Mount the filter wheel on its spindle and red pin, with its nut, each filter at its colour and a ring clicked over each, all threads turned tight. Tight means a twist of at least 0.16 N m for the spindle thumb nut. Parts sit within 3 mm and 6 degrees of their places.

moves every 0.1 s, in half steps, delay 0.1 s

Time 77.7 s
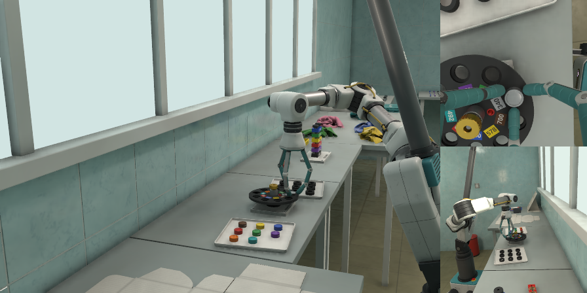C512 R558615630500600501551500414031t500479699i519511700m481512699e628544684

R500496496
R494488487m499500500
R487478473
R472474446
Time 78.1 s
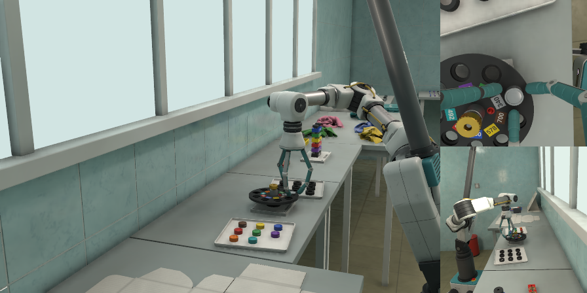C512 R558614629500600500551500414036t500476699i521512700m479512699e628544684

R455474418
R442482396500498500500e410466445
R437488385
R436496383
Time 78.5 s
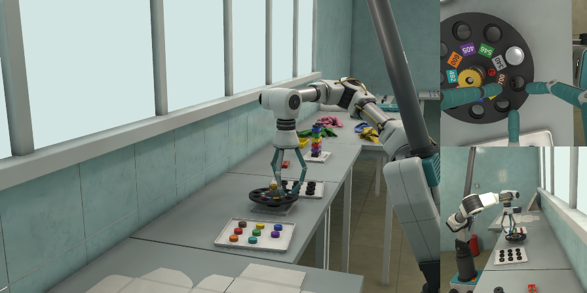C512 R550611616500600501551500414036t500476699i521512700m479512699e616539678

R436500383
R435506385
R435510385499498502500
R437514385
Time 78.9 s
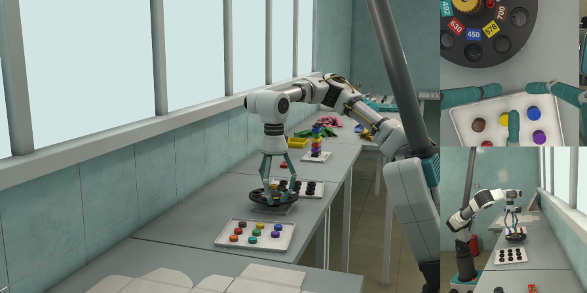C512 R539611596501600501551500414036t500476699i521512700m479512699e599535664

R438520388e419504415
R444530396
R452536413
R468538440
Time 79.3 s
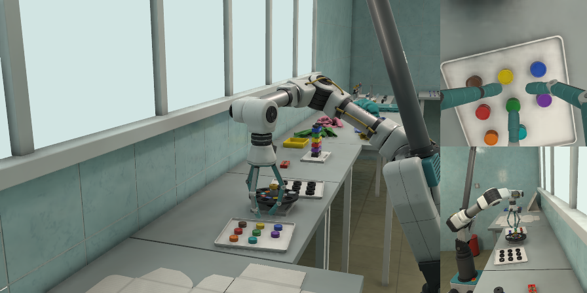C512 R529614580500600501552501415036t500476699i521512700m479512699e584535649

R481532467
R494518487
hold
hold
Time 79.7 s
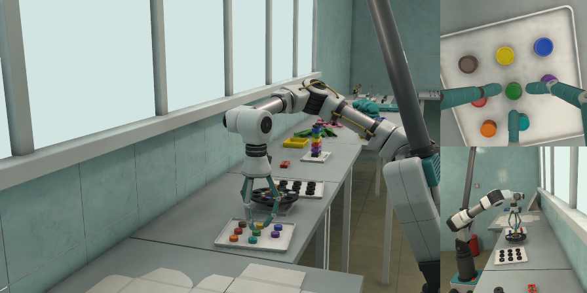C512 R525621572500600501552501415036t500476699i521512700m479512699e578538642

R501500498
hold
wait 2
R501508498
R501518498
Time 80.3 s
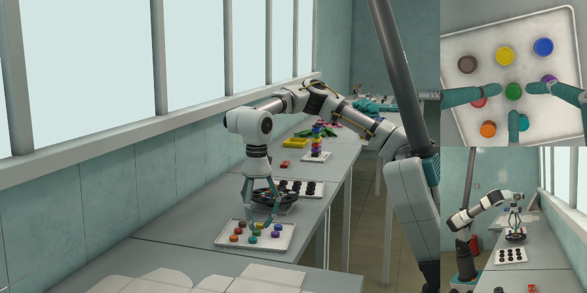C512 R525621572500600500552501415036t500476699i521512700m479512699e578538643

R501524498
R501522498t500501501i497498500m502498500
R501514496t500504501i495497500m504497500
Rt500504500
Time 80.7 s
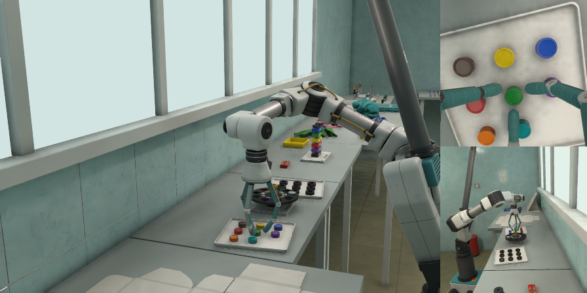C512 R525625572500600501552501415034t500477700i520512700m480511699e577539643

Rt500506500i495497500m504498500
R501500498t500506500i495497500m504498500
Rt500505500i495497500m504498500
Rt500502499i497498499m502499499
Rt500508497i490494496m509495497
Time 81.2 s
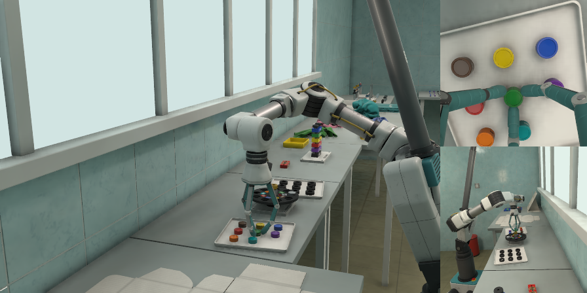C512 R525626572500600501552501415023t500483700i515509700m484509700e577540643

R501498498t500514495i482489492m517490493
R504486506t500517494i478487490m521488491
R510474519
R522458547
R536450574
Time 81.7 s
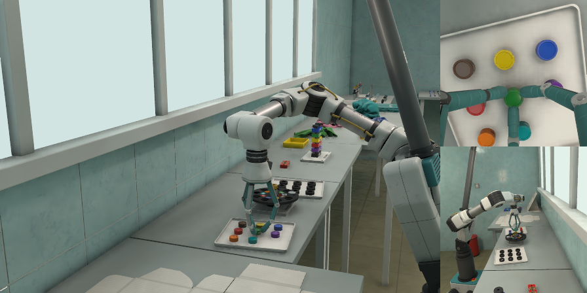C512 R525625573500600500552501415020t500484699i513509699m485508699e578539644

R544446597
R549446605
R552448608e588490584
R552450608e589492575
